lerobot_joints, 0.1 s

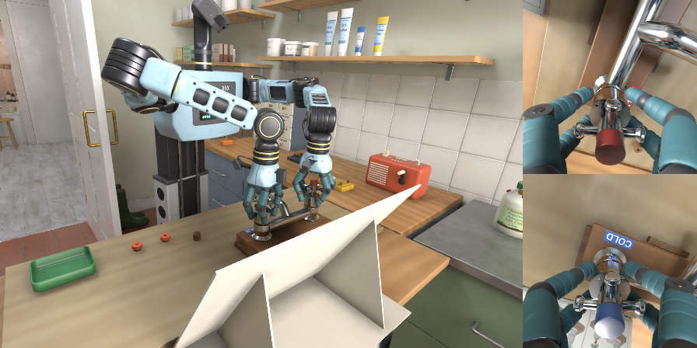R joints 113 36 -125 93 -72 69 127, 510 -187 112, 0 0 -100, -19 98 0, 28, tips 19 -22 130, 19 22 131, -19 22 131, -19 -23 131. L joints 95 2 -105 59 -78 80 -114, 544 -11 112, 0 0 -100, -98 -19 0, 34, tips 19 25 131, 19 -25 131, -19 -25 131, -19 25 131. Torso joints 772. Base. Camera 914 -685 446, -60 72 -34, 76 65 5
{"right_j1.pos": 113.0, "right_j2.pos": 36.2, "right_j3.pos": -125.5, "right_j4.pos": 93.1, "right_j5.pos": -71.8, "right_j6.pos": 68.5, "right_j7.pos": 126.7, "right_grip.pos": 25, "right_thumb_x.pos": 19.0, "right_thumb_y.pos": -21.8, "right_thumb_z.pos": 130.0, "right_index_x.pos": 18.6, "right_index_y.pos": 22.2, "right_index_z.pos": 130.5, "right_middle_x.pos": -18.6, "right_middle_y.pos": 21.9, "right_middle_z.pos": 130.5, "right_ring_x.pos": -18.6, "right_ring_y.pos": -22.9, "right_ring_z.pos": 130.6, "left_j1.pos": 95.4, "left_j2.pos": 2.4, "left_j3.pos": -104.8, "left_j4.pos": 58.9, "left_j5.pos": -77.9, "left_j6.pos": 80.2, "left_j7.pos": -114.1, "left_grip.pos": 30, "left_thumb_x.pos": 19.0, "left_thumb_y.pos": 24.7, "left_thumb_z.pos": 130.7, "left_index_x.pos": 18.6, "left_index_y.pos": -25.4, "left_index_z.pos": 131.4, "left_middle_x.pos": -18.6, "left_middle_y.pos": -25.3, "left_middle_z.pos": 131.4, "left_ring_x.pos": -18.6, "left_ring_y.pos": 24.6, "left_ring_z.pos": 130.7, "t1.pos": 771.9, "forward.pos": 0.0, "left.pos": 0.0, "turn_left.pos": 0.0}

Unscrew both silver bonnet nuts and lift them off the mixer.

{"right_j1.pos": 112.9, "right_j2.pos": 36.2, "right_j3.pos": -125.5, "right_j4.pos": 93.1, "right_j5.pos": -71.8, "right_j6.pos": 68.5, "right_j7.pos": 126.6, "right_grip.pos": 24, "right_thumb_x.pos": 18.9, "right_thumb_y.pos": -21.8, "right_thumb_z.pos": 129.8, "right_index_x.pos": 18.6, "right_index_y.pos": 21.3, "right_index_z.pos": 130.2, "right_middle_x.pos": -18.6, "right_middle_y.pos": 21.5, "right_middle_z.pos": 130.4, "right_ring_x.pos": -18.6, "right_ring_y.pos": -22.2, "right_ring_z.pos": 130.3, "left_j1.pos": 95.4, "left_j2.pos": 2.3, "left_j3.pos": -104.8, "left_j4.pos": 58.9, "left_j5.pos": -77.9, "left_j6.pos": 80.3, "left_j7.pos": -114.1, "left_grip.pos": 30, "left_thumb_x.pos": 19.0, "left_thumb_y.pos": 24.7, "left_thumb_z.pos": 130.6, "left_index_x.pos": 18.6, "left_index_y.pos": -25.3, "left_index_z.pos": 131.4, "left_middle_x.pos": -18.6, "left_middle_y.pos": -25.3, "left_middle_z.pos": 131.4, "left_ring_x.pos": -18.6, "left_ring_y.pos": 24.0, "left_ring_z.pos": 130.6, "t1.pos": 771.9, "forward.pos": 0.0, "left.pos": 0.1, "turn_left.pos": 0.0}
